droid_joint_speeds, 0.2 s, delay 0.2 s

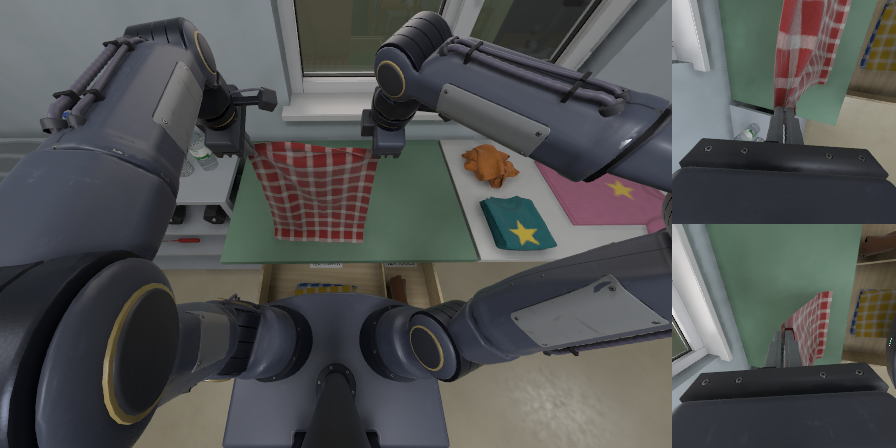R joints -16 9 24 97 -34 73 -45, 422 -90 1139, 37 0 -93, -93 0 -37, 2. L joints -99 32 -108 100 15 65 78, 422 190 1140, 37 0 -93, -93 0 -37, 2. Torso joints 484. Base. Head 0 60. Camera 38 0 1481, 50 0 -87, 0 -100 0

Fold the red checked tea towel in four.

[-0.08, -0.20, 0.07, 0.04, 0.05, 0.13, 0.05, 0.98, -0.36, 0.10, -0.39, 0.00, 0.01, 0.20, -0.03, 0.98, 0.000, 0.000, 0.000, 0.00, 0.00, 0.00]
